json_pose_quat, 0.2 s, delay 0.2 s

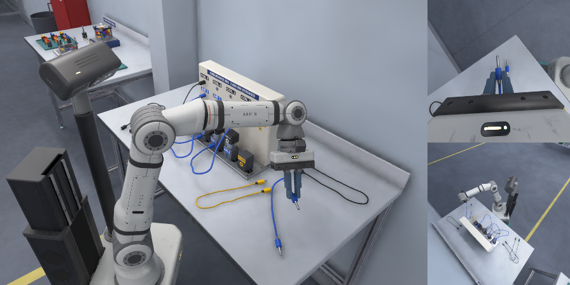R 521 86 176, 12 -49 -86, -97 -24 0, 13. Base. Camera 375 -575 811, -9 81 -58, 99 12 0
{"arm": {"position": [0.521, 0.086, 0.176], "rotation": [0.161, 0.760, -0.595, 0.206], "gripper": 0.013}, "base": [0.000, 0.000, 0.000]}

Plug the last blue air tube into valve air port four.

{"arm": {"position": [0.499, 0.116, 0.211], "rotation": [0.116, 0.867, -0.425, 0.232], "gripper": 0.000}}
